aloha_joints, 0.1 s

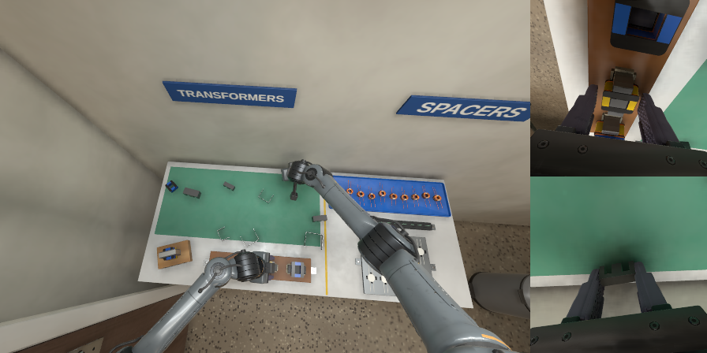R joints 34 9 -53 45 -25 -42 63, 580 -109 818, 34 4 -94, -12 99 0, 41. L joints -14 13 -39 97 -38 -60 -18, 203 -17 839, -2 -35 -94, 100 -7 0, 54. Torso joints 626. Base. Head 0 69. Camera 216 0 1733, 36 0 -93, 0 -100 0
[-0.238, 0.228, -0.673, 1.690, -0.655, -1.051, -0.315, 0.58, 0.601, 0.154, -0.919, 0.779, -0.437, -0.731, 1.094, 0.44, 0.626, 0.000, 0.000, 0.000, 0.001, 1.201]

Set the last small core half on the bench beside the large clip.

[-0.268, 0.199, -0.613, 1.764, -0.753, -1.127, -0.265, 0.58, 0.605, 0.180, -0.936, 0.830, -0.471, -0.749, 1.139, 0.38, 0.626, 0.000, 0.000, 0.000, 0.000, 1.201]
